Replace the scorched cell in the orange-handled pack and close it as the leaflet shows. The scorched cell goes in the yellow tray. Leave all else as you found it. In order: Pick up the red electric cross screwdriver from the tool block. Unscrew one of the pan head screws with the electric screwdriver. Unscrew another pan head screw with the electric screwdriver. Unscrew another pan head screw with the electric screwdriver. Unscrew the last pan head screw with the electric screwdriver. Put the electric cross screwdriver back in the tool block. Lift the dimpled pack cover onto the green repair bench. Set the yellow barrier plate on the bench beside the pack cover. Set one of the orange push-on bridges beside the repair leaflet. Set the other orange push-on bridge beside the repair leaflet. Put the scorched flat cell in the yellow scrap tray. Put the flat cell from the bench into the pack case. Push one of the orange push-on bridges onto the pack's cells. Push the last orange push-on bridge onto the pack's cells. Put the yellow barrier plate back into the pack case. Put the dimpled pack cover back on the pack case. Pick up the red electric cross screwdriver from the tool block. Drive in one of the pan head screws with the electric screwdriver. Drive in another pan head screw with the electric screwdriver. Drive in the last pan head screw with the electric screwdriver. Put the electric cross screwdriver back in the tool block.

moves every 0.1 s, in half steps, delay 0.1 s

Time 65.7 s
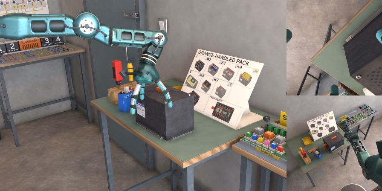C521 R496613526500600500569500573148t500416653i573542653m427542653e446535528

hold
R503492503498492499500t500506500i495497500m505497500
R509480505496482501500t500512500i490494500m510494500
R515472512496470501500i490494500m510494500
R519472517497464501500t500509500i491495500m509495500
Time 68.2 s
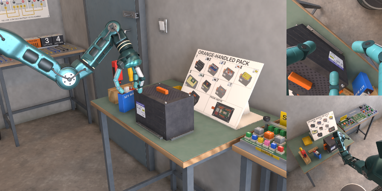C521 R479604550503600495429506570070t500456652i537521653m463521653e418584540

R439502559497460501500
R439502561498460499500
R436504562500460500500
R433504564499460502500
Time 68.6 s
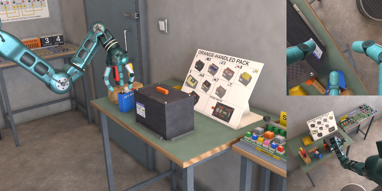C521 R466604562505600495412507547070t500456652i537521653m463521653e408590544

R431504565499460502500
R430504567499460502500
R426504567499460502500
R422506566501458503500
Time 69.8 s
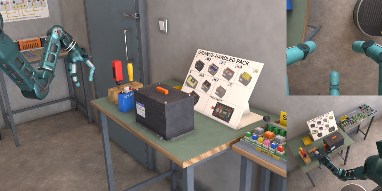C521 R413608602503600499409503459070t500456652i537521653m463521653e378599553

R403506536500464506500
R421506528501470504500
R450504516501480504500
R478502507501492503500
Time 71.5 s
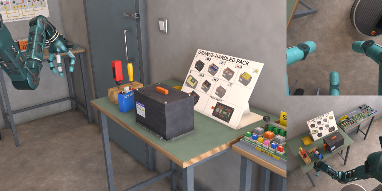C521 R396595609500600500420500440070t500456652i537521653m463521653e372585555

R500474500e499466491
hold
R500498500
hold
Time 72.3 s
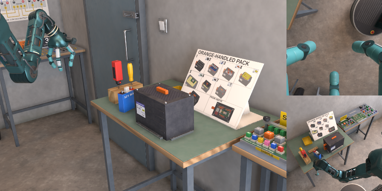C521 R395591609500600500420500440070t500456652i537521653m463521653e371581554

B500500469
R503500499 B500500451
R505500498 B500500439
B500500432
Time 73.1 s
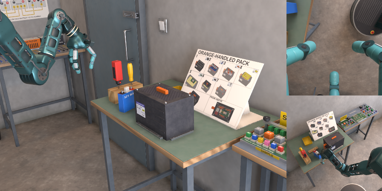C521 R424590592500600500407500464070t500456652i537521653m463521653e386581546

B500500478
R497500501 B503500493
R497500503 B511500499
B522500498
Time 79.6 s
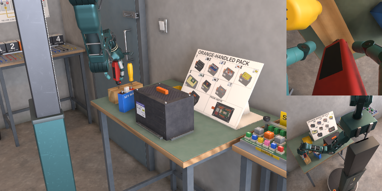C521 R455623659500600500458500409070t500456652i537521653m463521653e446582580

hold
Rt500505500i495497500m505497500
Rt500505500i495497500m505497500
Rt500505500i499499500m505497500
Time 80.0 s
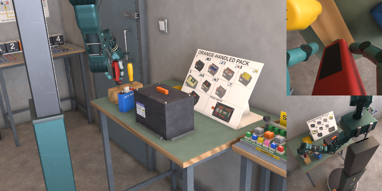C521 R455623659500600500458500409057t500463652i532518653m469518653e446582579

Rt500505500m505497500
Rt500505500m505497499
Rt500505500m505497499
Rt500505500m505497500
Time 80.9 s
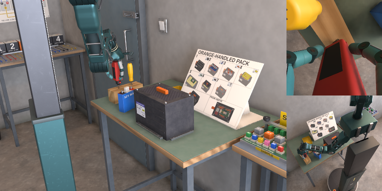C521 R455623659500600500458500409044t500472652i531518652m476514652e446582579

R500476500t500530484
R500450500t500529485m536479474
R500424500
R505412498501502498500
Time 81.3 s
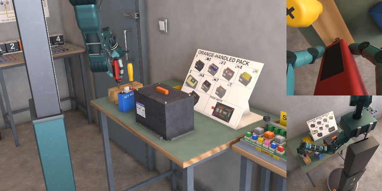C521 R455617659500600500458500409042t500473651i531518652m477513651e446581582

R532420488500510500500
R562438475498518499500
R587454462498526499500
R602464457500530500500
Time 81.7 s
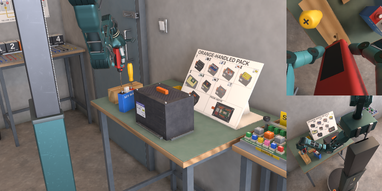C521 R461603657500600500452500412042t500473651i531518652m477513651e448579584

R607470454500532500500
R607472454498532499500
R604472456498532499500i459477474m537480474
R604472456498532499500i459477474m537480474
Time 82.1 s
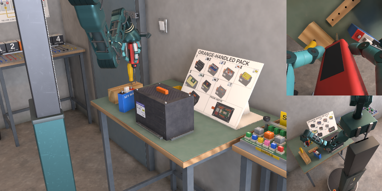C521 R482597648500600500434500425042t500473651i531518652m477513651e456579583

R607472454498532499500i459477474m537481474
R607472454501532498500i459477474m537481474
R605472454501532498500i459477474m537481474
R605472454498530499500i459477474m537481474
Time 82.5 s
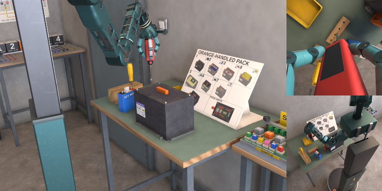C521 R506591637500600501417500445042t500473651i531518652m477513651e469576583

R604472456498530499500i459477474m537481474
R604474456500532500500i459477474m537481474
R604474456501532498500i459477474m537481474
R607472454499532497500i459477474m537481474
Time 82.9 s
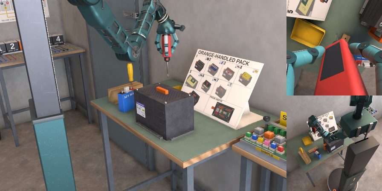C521 R528586628499600500406500465042t500473651i531518652m477513651e482570583

R607472454499532497500i459477474m537481474
R602472455500530500500i458477474m537481474
R585476462500526500500i458478474m537482474
R565480472501520498500i458478474m538482474
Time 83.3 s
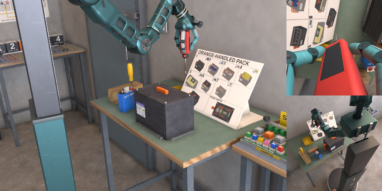C521 R550581619499600500401499486042t500473651i531518652m477513651e494562582

R535488485501512498500i458478474m538482474
Ri458478474m538482474
Ri458478474m538482474
R497498501i458478474m538482474
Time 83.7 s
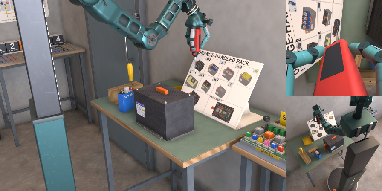C521 R556579616500600500400500493042t500473651i531518652m477513651e497560581

Ri458478474m538482474 B499500500
Ri458478474m538482474 B493500502
Ri458478474m538482474 B481500507
Ri458478474m538482474 B467500512
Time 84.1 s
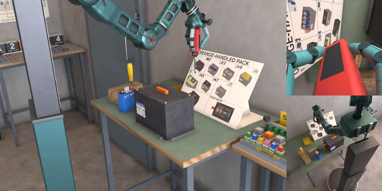C521 R556580616500600500400500493042t500473651i531518652m477513651e496560581

R487490495499500497500i458478474m538483474 B454499517
Ri458478474m538483474 B444499520
R486492497i458478474m538483474 B437499522
R494496498i458478474m538483474 B434499522
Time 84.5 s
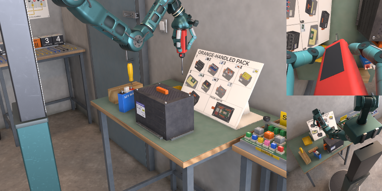C521 R536580615500600499401500489042t500473651i531518652m477513651e478560578

Rt500528485i458478474m538483474 B435499523
Ri458478474m538483474 B440499521
Ri458478474m538483474 B448499518
Ri458478474m538483474 B458499515
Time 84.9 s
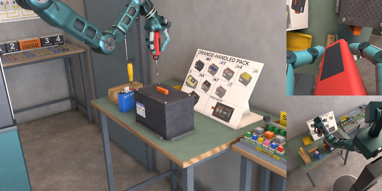C521 R502579610501600500402501482042t500473651i531518652m477513651e445560569

R506500502i458478474m538483474 B471499510
Ri458478474m538483474 B485500504
Ri458478473m538483474
Ri458478473m538483474
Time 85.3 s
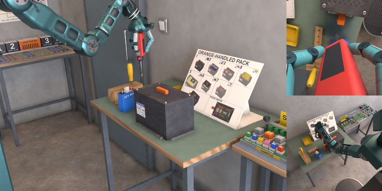C521 R490579608501600500402501480042t500473651i531518652m477513651e437560566

Ri458478473m538483474
Ri458478473m538483474
Ri457478473m538483474
Ri457478473m538483474
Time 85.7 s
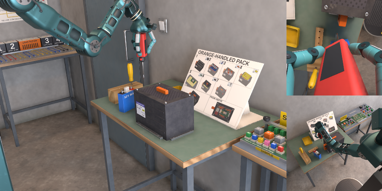C521 R492580609500600499402500480042t500473651i531518652m477513651e437560566

Ri457478473m538483474
Ri457478473m539484474
Ri457478473m539484474
Ri457478473m539484474
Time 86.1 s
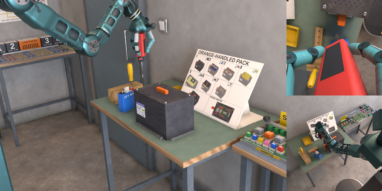C521 R492579609501600500402500480042t500473651i531518652m477513651e437560566

R506494496i457478473m539484474
R528488486i457478473m539484474
R555484475t500527486i457478473m539484474
R579484466502498501500i457478473m539484474
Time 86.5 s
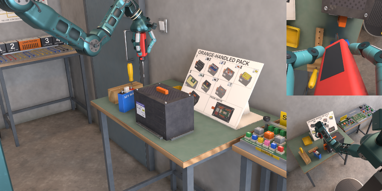C521 R494579608501600499402500480042t500473651i531518652m477513651e439559566

R585490464i457478473m539484474
R567504470i457478473m539484474
R538514481i457478473m539484474
R513512492i457478473m539484474
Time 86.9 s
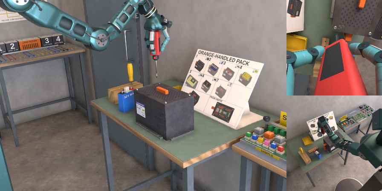C521 R511578601500600500402500479042t500473651i531518652m477513651e448553561

Ri457478473m539484474
Ri457478473m539484474
Ri457478473m539484474
R500500500i457478473m539484474
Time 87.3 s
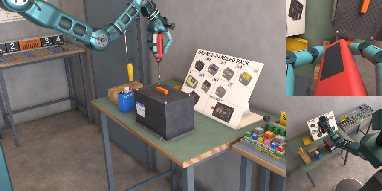C521 R511579600500600500402500479042t500473651i531518652m477513651e448554561

R500508500502500501500i457478473m539484474
R497516501501500503500i457478473m539484474
R496516499i457478473m539484474
R498510499i457478473m539484474
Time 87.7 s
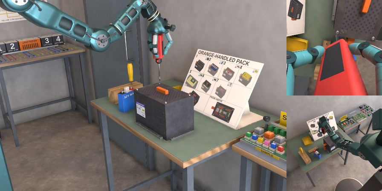C521 R511582600499600501402499479042t500473651i531518652m477513651e448555561

R500508500i457478473m539484474
R500510500i457478473m539484474
R498516499i457478473m539485474
R498522499i458479474m539485474
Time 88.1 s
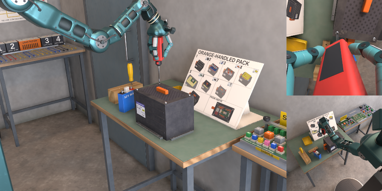C521 R511584600499600501402500479042t500473651i531518652m477513651e447555560

Ri458479475m539485474
R500522500i459479475m539485474
Ri459479475m539485474
Ri458479476m539485475
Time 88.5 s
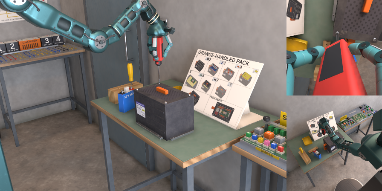C521 R511584600500600501402501479042t500473651i530518652m477513651e447555560

R500520500i459479476m539485475
Ri459479476m539485475
Ri459479476m539485475
Rt501526487i459479476m539485475
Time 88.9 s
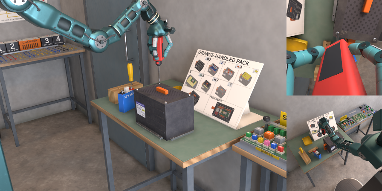C521 R511584600500600501402500479042t500473651i530518652m477513651e447555560

Ri459479476m539485475
Ri459479476m539485475
Ri459479476m539485475
R500520500i459479476m539485475
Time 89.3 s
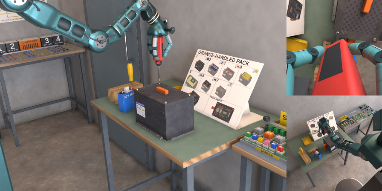C521 R511583600500600501402500479042t500473651i530518652m477513651e447555560

Ri459479476m539485475
Ri458479476m539485475
Ri459479476m539485475
Ri459479476m539486475
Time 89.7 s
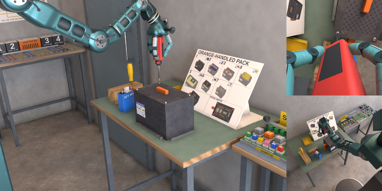C521 R511583600500600501402500479042t500473651i530518652m477513651e447555561

Ri458480476m539486475
Ri458480476m539486475
R500522500i458480476m539486475
Ri458480476m539486475
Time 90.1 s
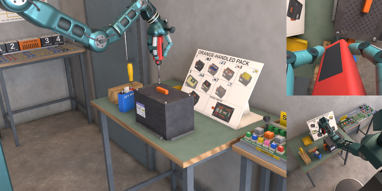C521 R511583600500600501402500479042t500473651i530518652m477513651e447555561

Ri458480476m539486475
Ri458480476m539486475
R500522500t500529485
hold
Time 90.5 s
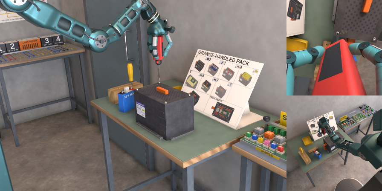C521 R511583600500600501402501479042t500473651i530518652m477513651e447555561

hold
hold
R500524500
R500526500
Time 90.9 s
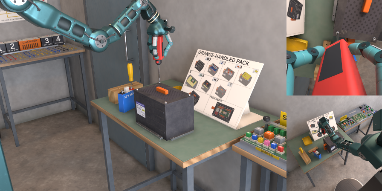C521 R511583600500600501402500479042t500473651i530518652m477513651e447555561

hold
hold
hold
R500504500
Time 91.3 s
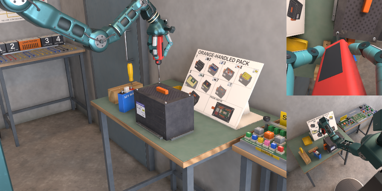C521 R511583600500600501402501479042t500473651i530518652m477513651e447555561

R501482496
R512472485500502500500
R523466465500506500500
R537478437500510500500
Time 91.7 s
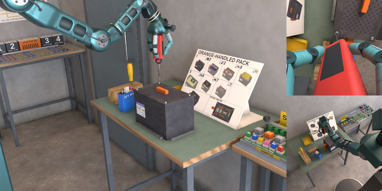C521 R513580599499600501402500480042t500473651i531518652m477513651e450553560

R550488416502514501500
R558496406502516501500
R562498407500516500500
R562500407498516499500
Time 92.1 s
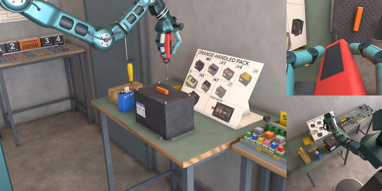C521 R521578584499600502401499488042t500473651i531518652m477513651e454552553

R557500408498514499500
R557496408501514498500
R554496411501514498500
R541508432500512500500
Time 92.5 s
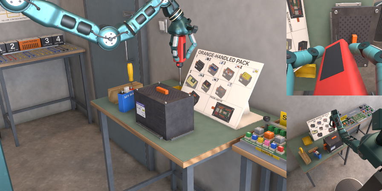C521 R534578565499600501400499499042t500473651i531518652m477513651e461549543

R525518458498508499500
R510514482
hold
hold
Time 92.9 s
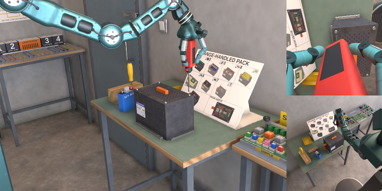C521 R540581554499600501400499505042t500473651i531518652m477513651e464547538

hold
hold
hold
R502504501
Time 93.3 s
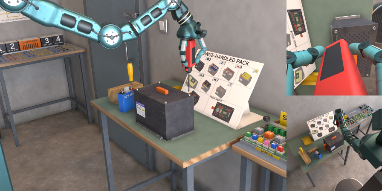C521 R540580555500600501400499505042t500473651i531518652m477513651e464547538

R504508501
R504510501
R502508501
R498510499
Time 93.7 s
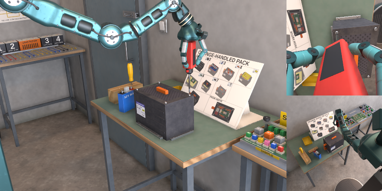C521 R541582555499600501400499505042t500473651i531518652m477513651e464547538

R498512499
R498516499
R498524499
hold
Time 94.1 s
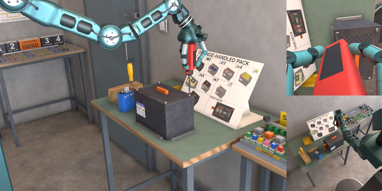C521 R541584555500600501400500505042t500473651i531518652m477513651e463548538

R500524500
hold
hold
hold
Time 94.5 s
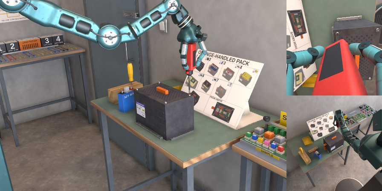C521 R541584555501600501400501505042t500473651i531518652m478513651e463548538

R498522499
hold
hold
hold
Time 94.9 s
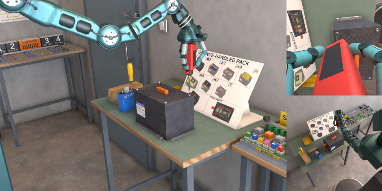C521 R541584555501600501400501505042t500473651i531518652m478513651e463548538

hold
hold
R500524500
hold
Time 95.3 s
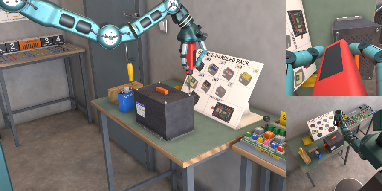C521 R541583555501600501400501505042t500473651i531518652m478513651e463548538

R500524500
hold
hold
R498524499
